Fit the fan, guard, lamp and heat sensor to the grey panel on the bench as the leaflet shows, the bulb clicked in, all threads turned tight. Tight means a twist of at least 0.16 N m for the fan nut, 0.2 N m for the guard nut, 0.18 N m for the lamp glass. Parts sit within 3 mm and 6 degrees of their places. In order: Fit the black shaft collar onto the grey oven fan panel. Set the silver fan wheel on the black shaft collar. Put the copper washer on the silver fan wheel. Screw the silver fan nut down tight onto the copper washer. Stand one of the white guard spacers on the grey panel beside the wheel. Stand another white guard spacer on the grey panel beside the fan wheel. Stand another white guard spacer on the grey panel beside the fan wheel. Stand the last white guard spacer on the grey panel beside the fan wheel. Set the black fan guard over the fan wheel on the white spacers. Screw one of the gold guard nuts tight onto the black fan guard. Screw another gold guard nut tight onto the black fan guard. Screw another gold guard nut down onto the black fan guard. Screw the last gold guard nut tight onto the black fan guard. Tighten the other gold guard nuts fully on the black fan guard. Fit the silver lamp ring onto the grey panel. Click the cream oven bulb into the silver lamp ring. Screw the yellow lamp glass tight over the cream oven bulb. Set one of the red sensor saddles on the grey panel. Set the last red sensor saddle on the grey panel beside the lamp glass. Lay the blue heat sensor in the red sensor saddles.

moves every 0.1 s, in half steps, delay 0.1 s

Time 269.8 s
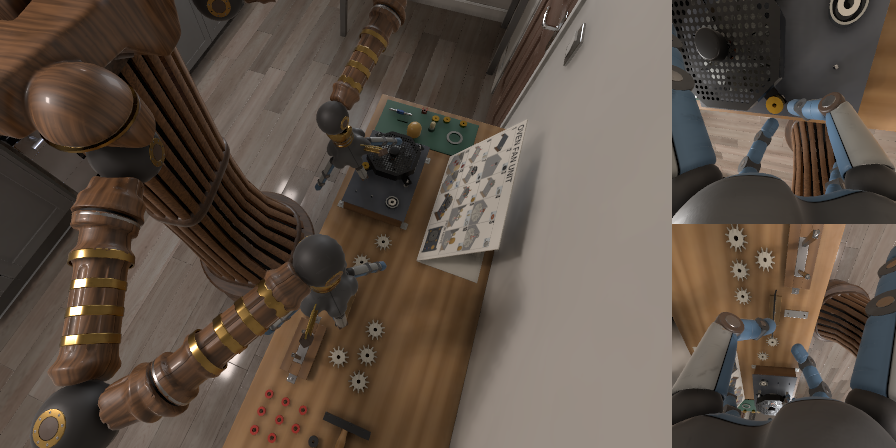C566 R498700293500600500451500587040t500470679i644500659m500530679r354500657e411642237 L523739404527595512540500408024t500519676i646500657m501475678r354500658e542627481

L517498500t500506502
L518498520t500505502
L519500522m505502500
L514500514m505502501
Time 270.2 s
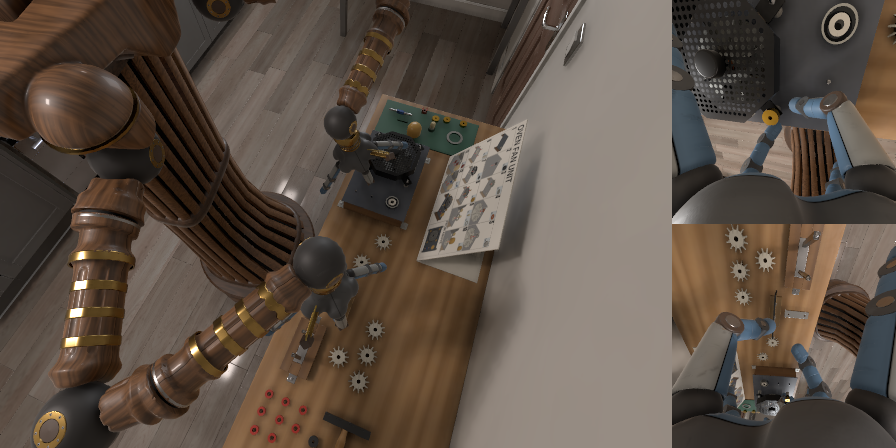C566 R498700292500600500451500587040t500470679i644500659m500530679r354500657e411642237 L525739404527596512540501408030t500524678i646500657m492474678r354500658e542627483

Lm511503501
Lm513504500
Lm514505499
Lm515506498
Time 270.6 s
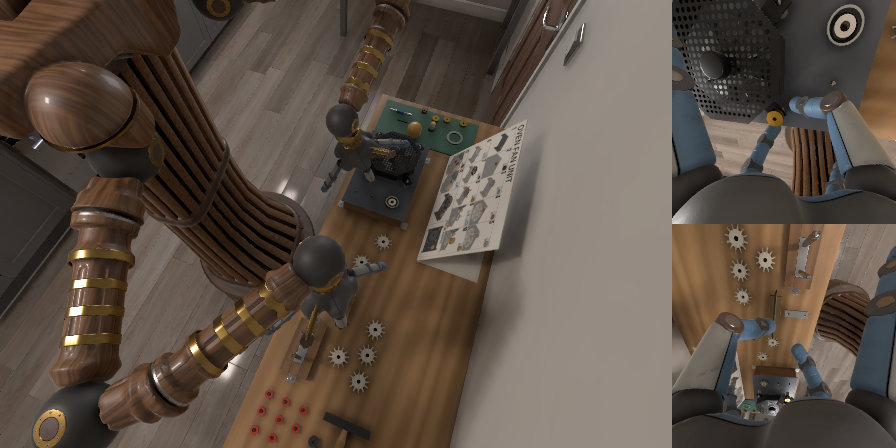C566 R498700292500600500451500587040t500470679i644500659m500530679r354500657e411642237 L526738405526596512540501408034t500525679i646500657m492471680r354500658e541626484

L509502503m512508497
L519502507m513510496
L521502518m513512495
L502500541m512515494
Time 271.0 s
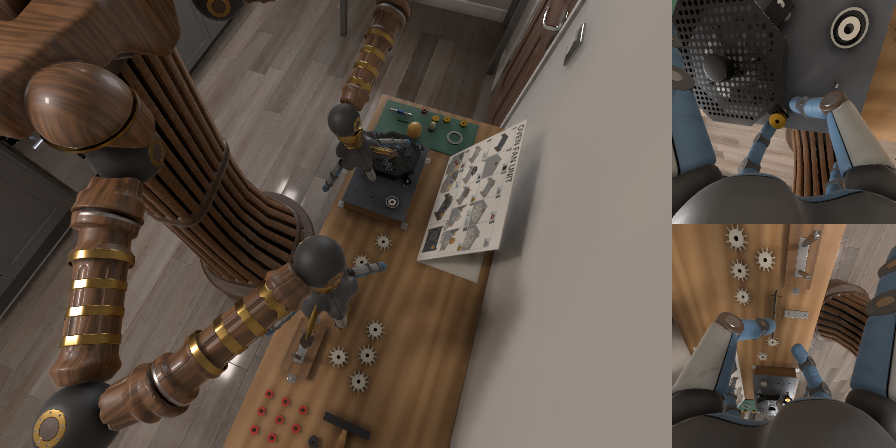C566 R498700293500600500451500587040t500470679i644500659m500530679r354500657e411642237 L528739406527596513540501408037t500525679i646500657m501468682r354500658e541626485

L480498554m505513495
L477498538r500500499e494488521
L480498514m504500500e500496496
L471500502t500494498m504497501r499500499
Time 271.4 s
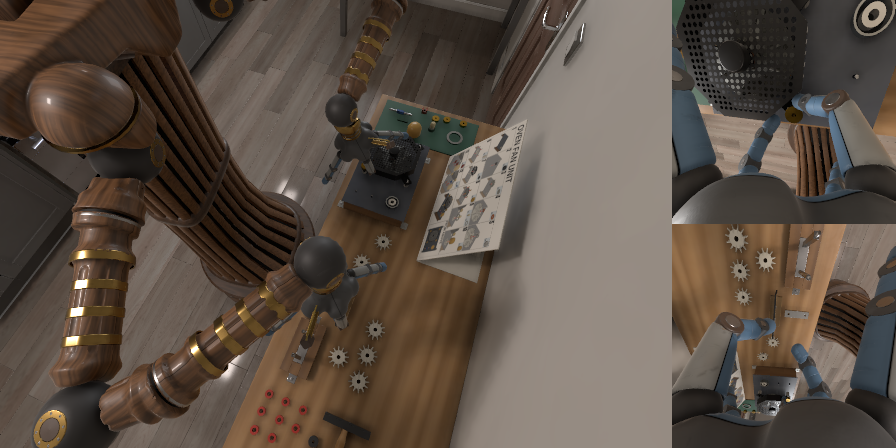C566 R498700292500600500451500587040t500470679i644500659m500530679r354500657e410642237 L526738413528595511540499408028t500531681i646500657m507484675r357500660e540624491

L464502499t500491497m499495502r495500496
L461502501t500489496m494493503r495500496
L472500494t500487495m492494503r497500497
L499500461t500487495
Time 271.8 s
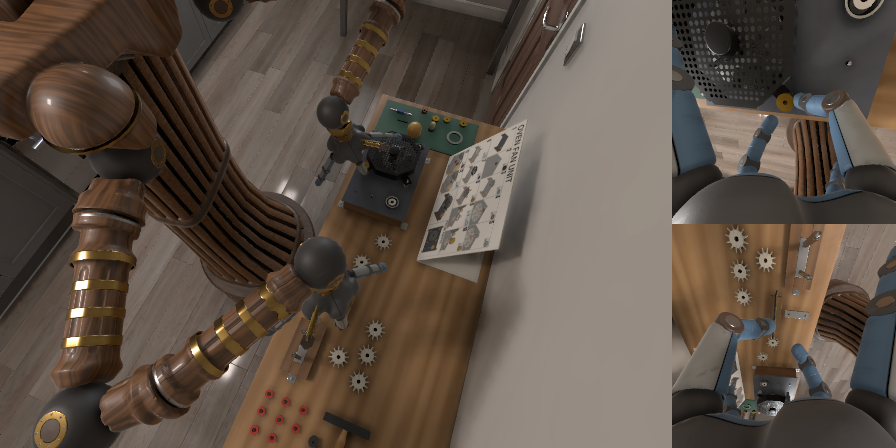C566 R498700292500600500451500587040t500470679i644500659m500530679r354500657e410642237 L520739411527595511540500408031t500529681i646500657m504479678r354500657e541625489

L523500438t500491496m497498501
L525500460t500501500r497500497
L518500496t500505502
L517498517
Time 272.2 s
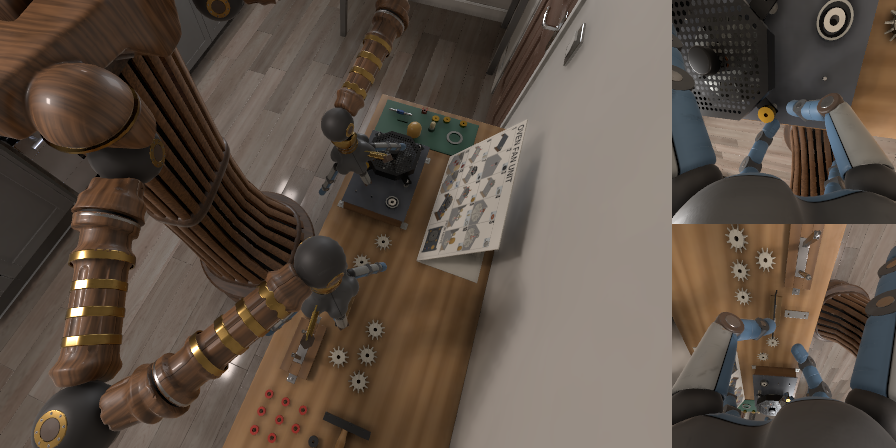C566 R498700292500600500451500587040t500470679i644500659m500530679r354500657e411642237 L524739403527596512540501408025t500520677i646500657m497475679r357500660e542627480

L523498524m505500500
L528500521m506500500
L524502526t500501500m513500500
L507502545m517502500
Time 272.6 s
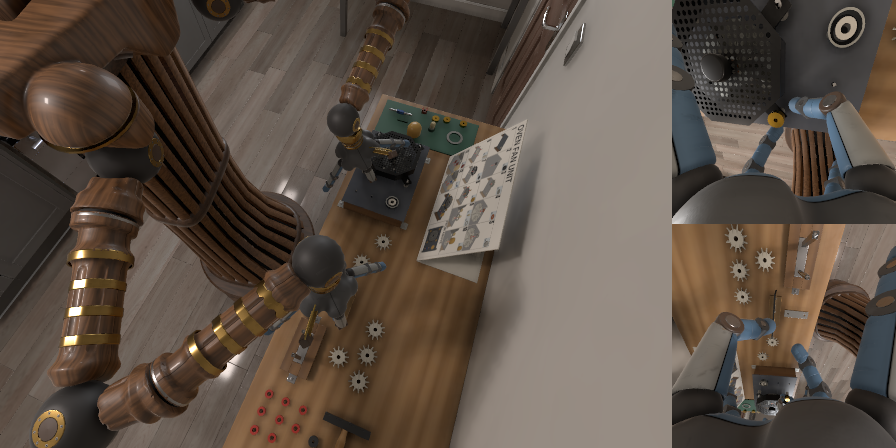C566 R498700293500600500451500587040t500470679i644500659m500530679r354500657e411642237 L528738407526596512540501408033t500524679i646500657m488471679r356500660e541625486

L488504555m518505499
L478500537m505503499
L476498512m501501500
L470500501t500494498
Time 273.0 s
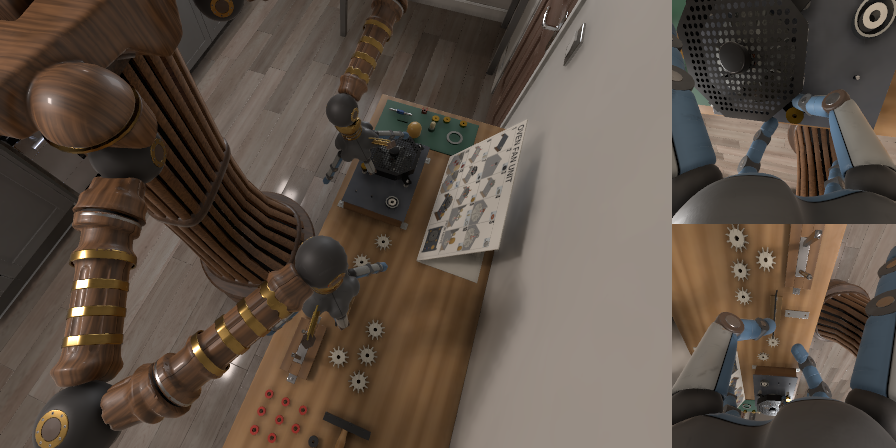C566 R498700292500600500451500587040t500470679i644500659m500530679r354500657e411642237 L527739413528595511540499408035t500531681i646500657m503476678r356500660e540624492

L460502498t500491497m497499501
L461502501t500488496
L474502495t500487495
L502500460t500487495m499500500
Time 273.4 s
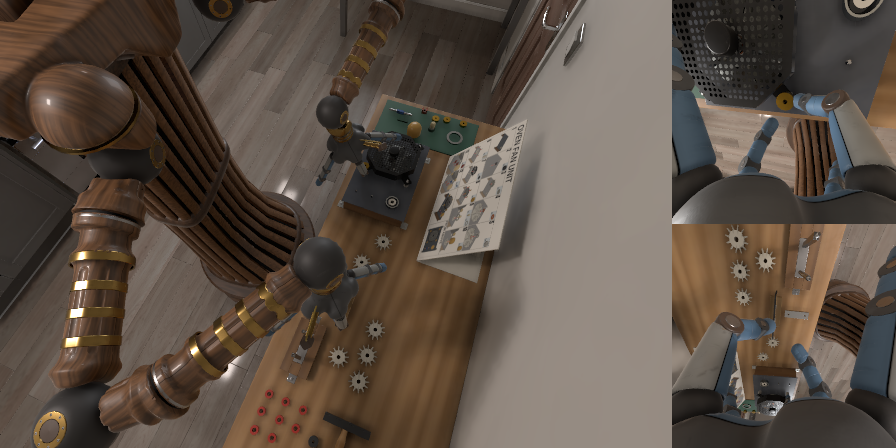C566 R498700292500600500451500587040t500470679i644500659m500530679r354500657e410642237 L520739411528595511539500408031t500526679i646500657m501475679r356500660e541627488

L525500439
L524500458t500501500
L517500494t500505502
L517498517t500506502
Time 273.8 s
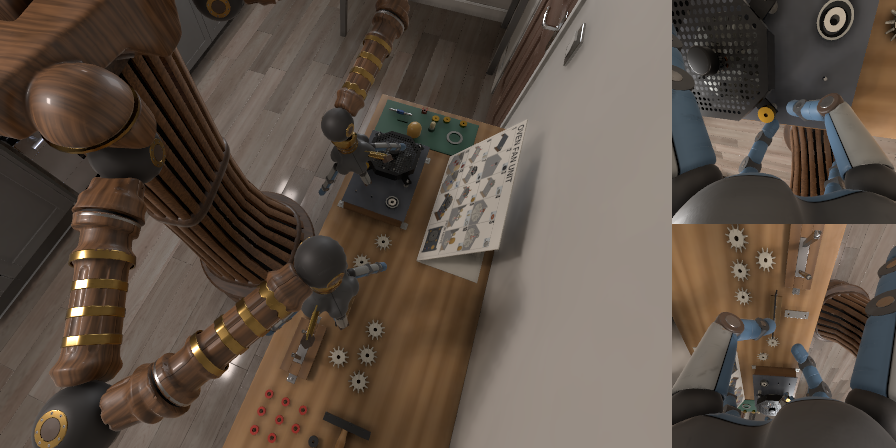C566 R498700292500600500451500587040t500470679i644500659m500530679r354500657e411642237 L524739403527596512540501408028t500521677i646500657m496474680r356500660e542627481

L523498524
L526500521m506501500
L525500524
L506502547m514501500
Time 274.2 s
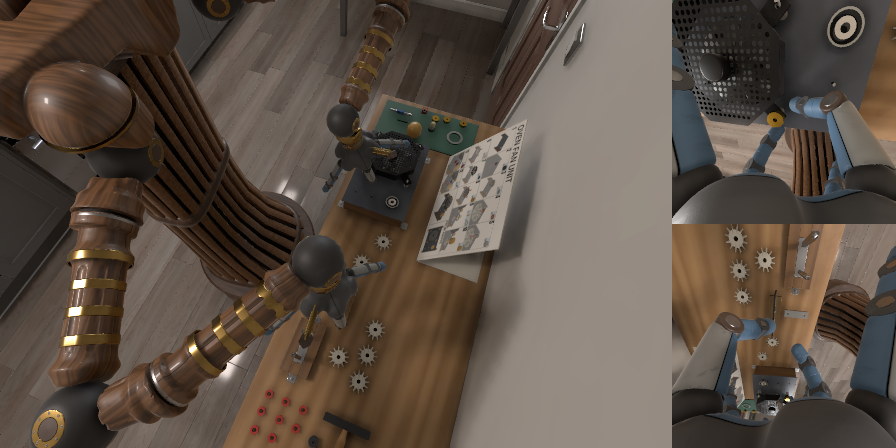C566 R498700292500600500451500587040t500470679i644500659m500530679r354500657e411642237 L527738406526596512540501408030t500525679i646500657m485475678r356500660e541626486

L491504559m518502501
L482502538m512502499
L477498511m502500500
L468500499t500494498m499499500
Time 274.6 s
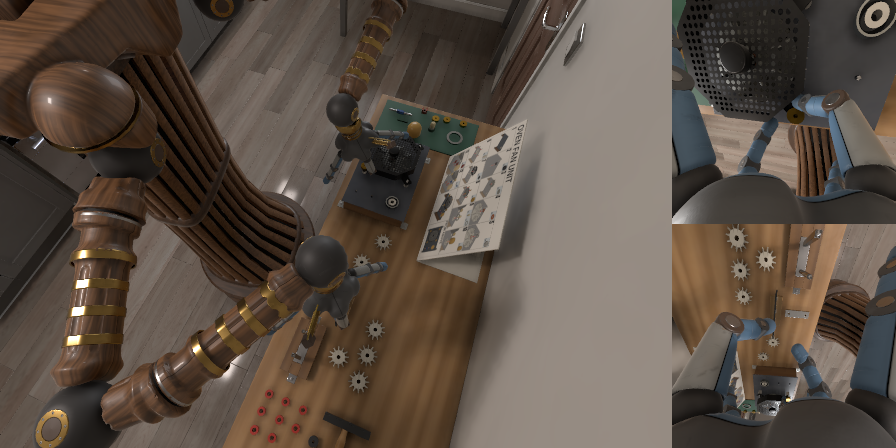C566 R499700293500600500451500587040t500470679i644500659m500530679r354500657e411642237 L527739413527595511540499408035t500530681i646500657m503476678r356500660e540625493

L463500497t500492497m497499500
Lt500489496
Lt500486495
Lt500486494
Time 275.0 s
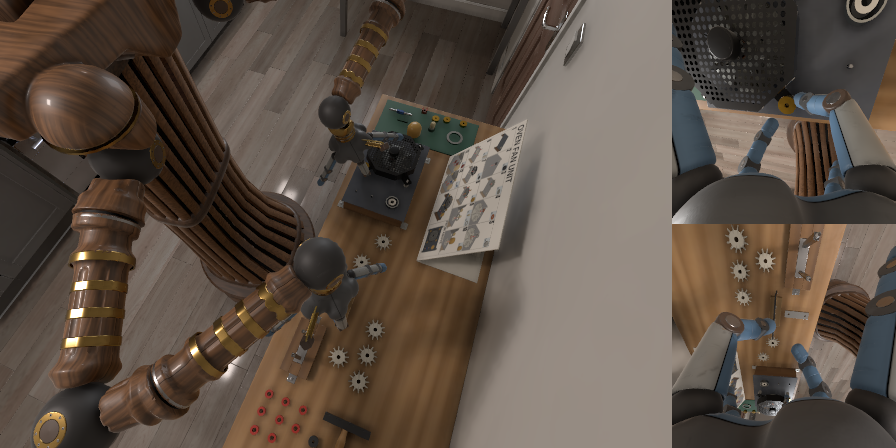C566 R498700292500600500451500587040t500470679i644500659m500530679r354500657e410642237 L522739412528595511540499408038t500533682i646500657m501475678r356500659e540626490

L495500509t500484494
Lt500483493
L492500510t500482493
L481500510t500482492
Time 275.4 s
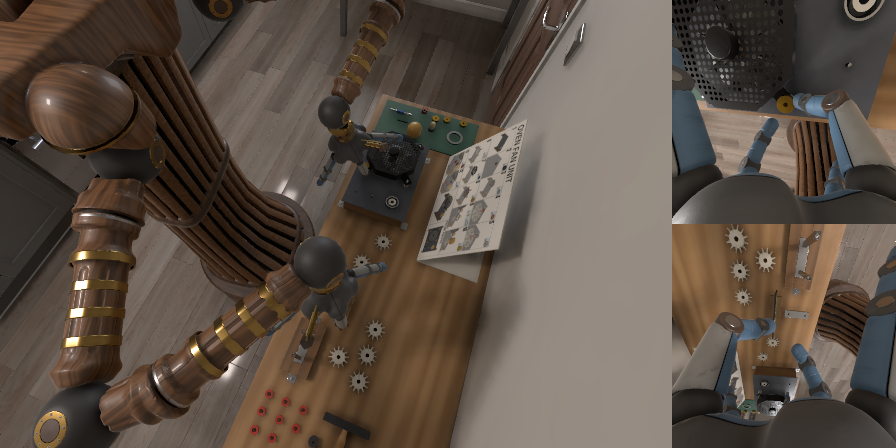C566 R498700292500600500451500587040t500470679i644500659m500530679r354500657e410642237 L522739411527596511539499408036t500530681i646500657m501475678r356500659e540626490

L482500496t500482492
L507500458t500485492
L527498440
L523498462t500507503r497500497
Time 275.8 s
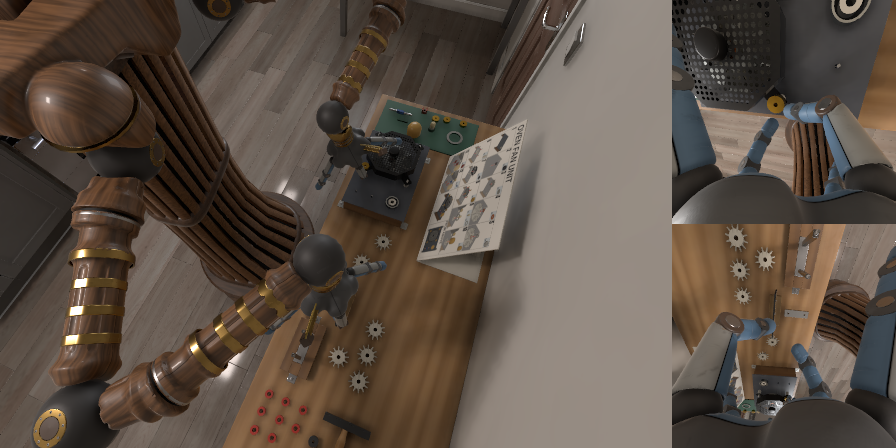C566 R498700293500600500451500587040t500470679i644500659m500530679r354500657e411642237 L522739406527596512539500408018t500512673i646500657m501475678r356500659e541628485

L516500497t500512506
L519498518
L524500522t500506503m503504500
L527500519m505503500
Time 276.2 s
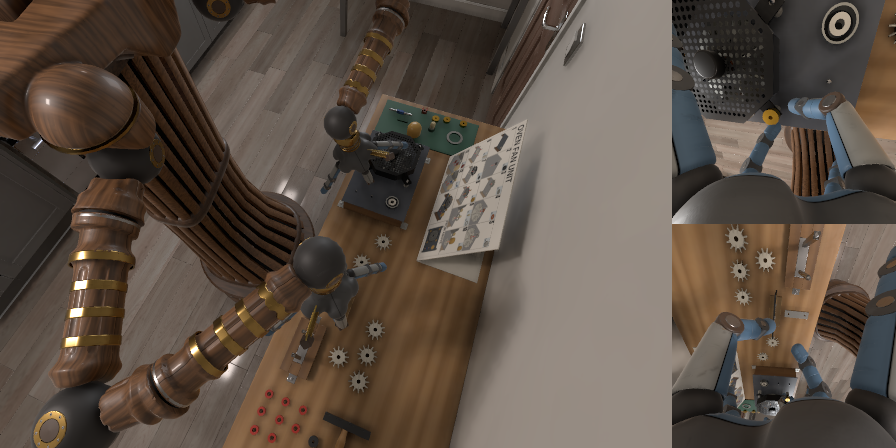C566 R498700292500600500451500587040t500470679i644500659m500530679r354500657e411642237 L526739404527596512540501408030t500523678i646500657m492474678r356500660e542627483

L523502525m512503501
L505504549t500501500m516503501e492486540
L490504556m519503501
L481500534m507502499
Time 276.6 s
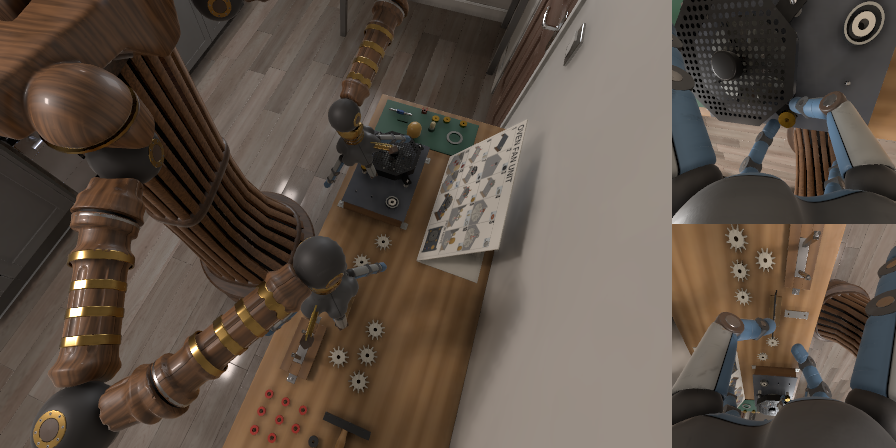C566 R498700292500600500451500587040t500470679i644500659m500530679r354500657e411642237 L528739412527596512540501408030t500525679i646500657m500475679r356500660e540625489

L476498508m501500500
L468500499t500494498m500498500
L460500498t500492497m498498500
L461500502t500488496m498499500
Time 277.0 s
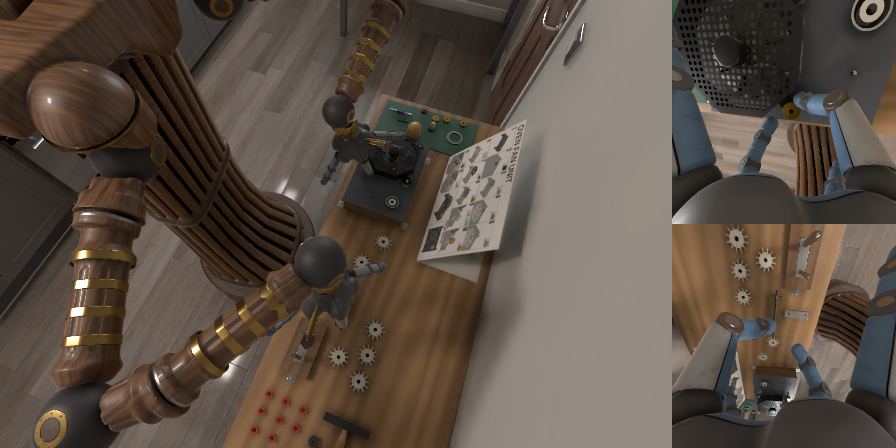C566 R498700292500600500451500587040t500470679i644500659m500530679r354500657e410642237 L523739412528595511540499408038t500533682i646500657m502476679r356500660e540626490

L474500490t500486495m498499500
L504500455t500486495
L525500439t500492496
L524500464t500502500
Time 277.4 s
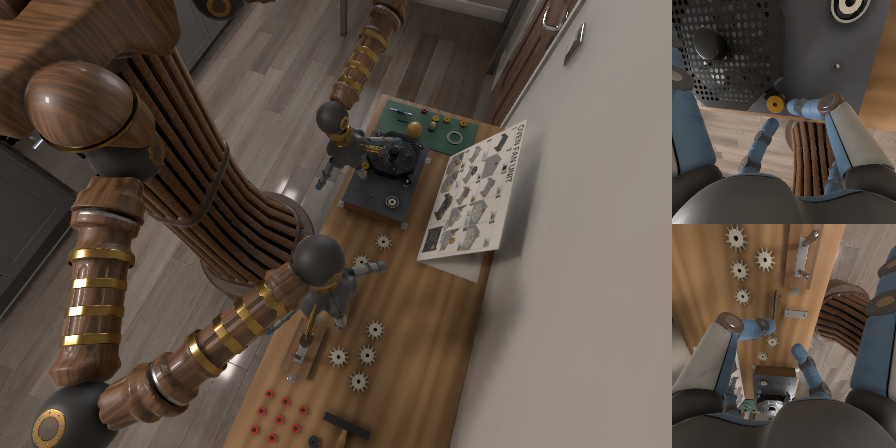C566 R498700293500600500451500587040t500470679i644500659m500530679r354500657e411642237 L523739404527595512540500408024t500519677i646500657m500475679r356500660e542628482

L518500498t500506502
L519498518
L523498524m505502500
L526500521m506502501
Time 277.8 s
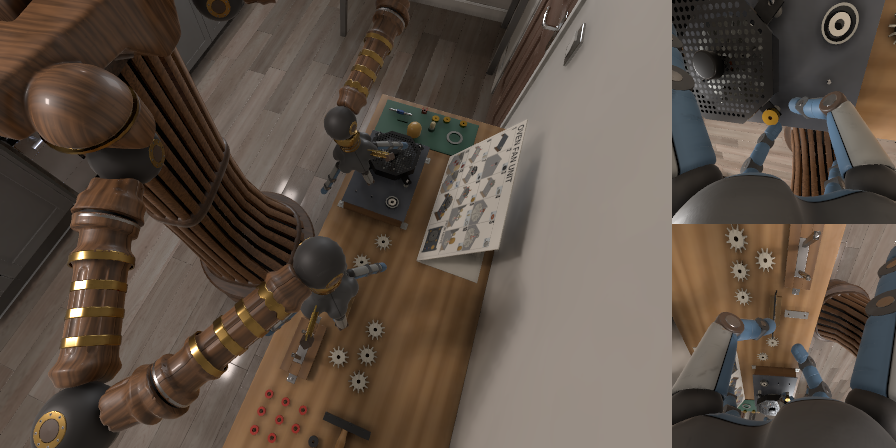C566 R498700292500600500451500587040t500470679i644500659m500530679r354500657e410642237 L526739405526596512540501408030t500524678i646500657m490474678r356500660e541627484

L523502525m509502501
L506504547m514502501
L490504556m517501501
L481502534m511501499
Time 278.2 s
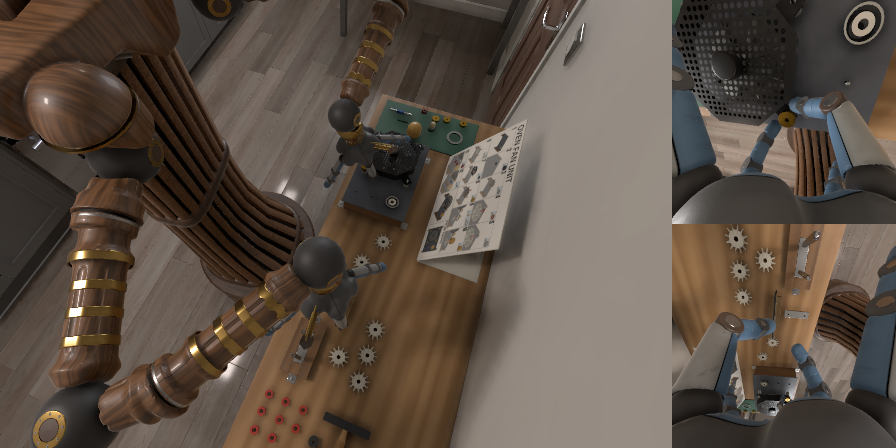C566 R498700292500600500451500587040t500470679i644500659m500530679r354500657e411642237 L527739412527596512540500408032t500527679i646500657m500476679r356500660e540625492

L478498509m501500500
L467500498t500495498
L458500497t500492497m497499500
L460500500t500489496
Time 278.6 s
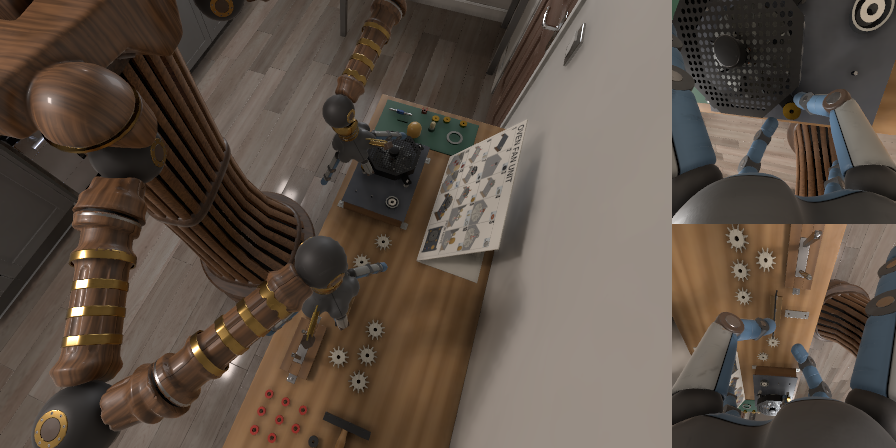C566 R498700292500600500451500587040t500470679i644500659m500530679r354500657e410642237 L524739412528595511540499408038t500534682i646500657m501475679r356500660e540626491

L474500490t500486495
L503500456t500487495
L525500439t500493497
L525500462t500502501
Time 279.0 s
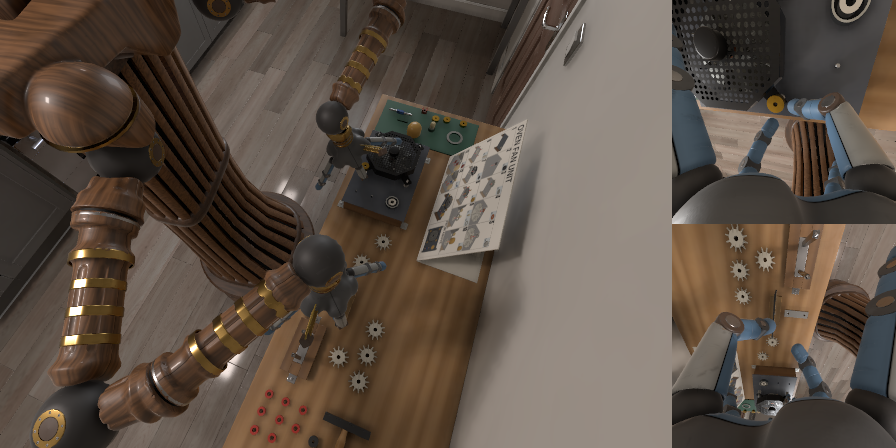C566 R498700293500600500451500587040t500470679i644500659m500530679r354500657e410642237 L522739406527595512540500408025t500520677i646500657m500475679r356500660e541628485

L518500498t500505502
L519498518m501502500
L520498520m504503500
L514500514m505502500
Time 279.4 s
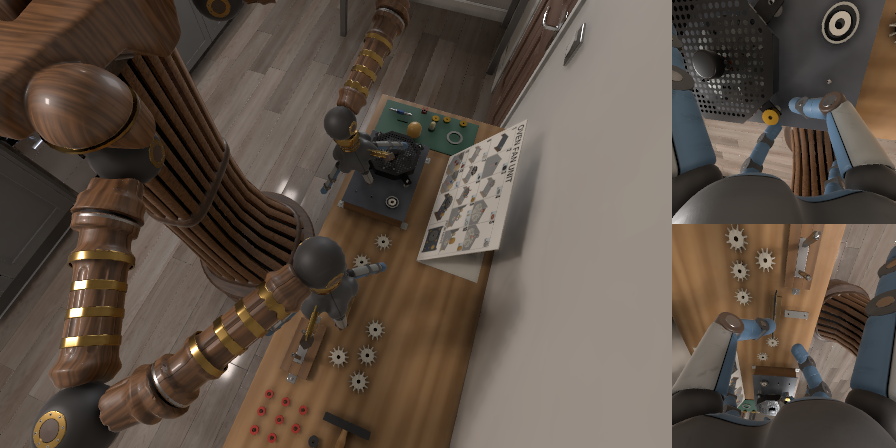C566 R498700292500600500451500587040t500470679i644500659m500530679r354500657e410642237 L526739405527596512540501408029t500524679i646500657m490476678r356500660e541627484

Lm509501501
Lm511500501
Lm513499502
L511502506m515499502
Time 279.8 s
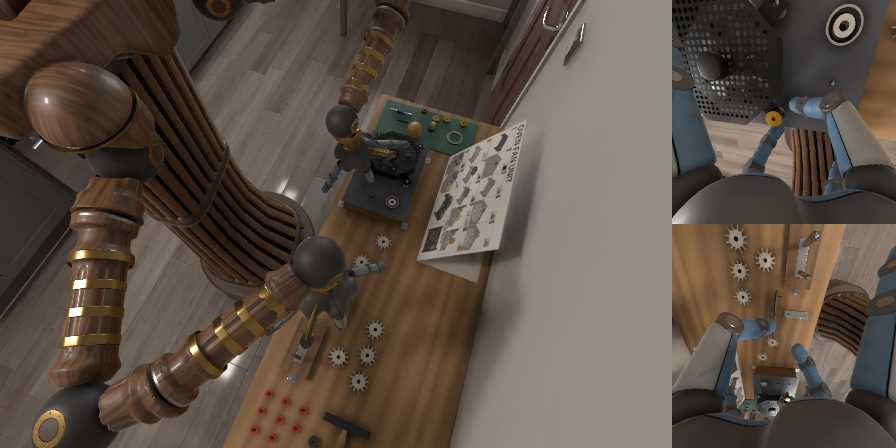C566 R498700292500600500451500587040t500470679i644500659m500530679r354500657e411642237 L526739405526596512540501408028t500524679i646500657m488476678r356500660e541627484

L519502511m517499501
L521502525m519499501
L506504551m522499502
L493504559m524498502
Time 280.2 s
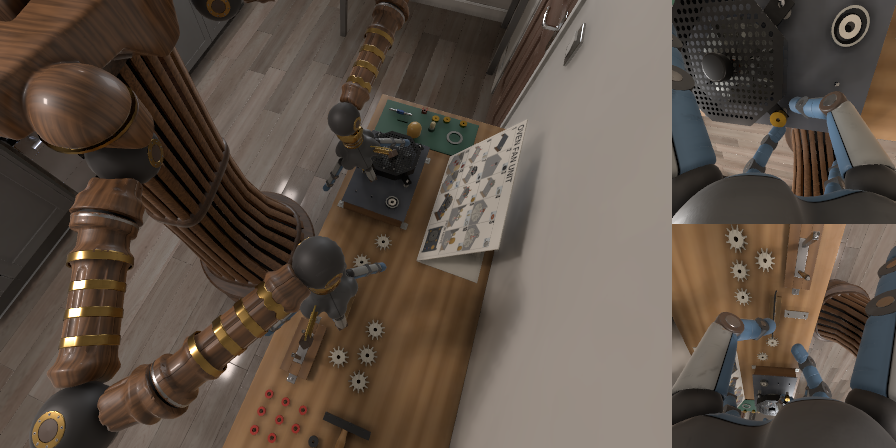C566 R498700292500600500451500587040t500470679i644500659m500530679r354500657e411642237 L527739409526596512540501408030t500524679i646500657m497475679r356500660e540626490

L484502537m513500500
L479498511m503499501
L470500500t500493497m502498501
L460500498t500491496m500498500
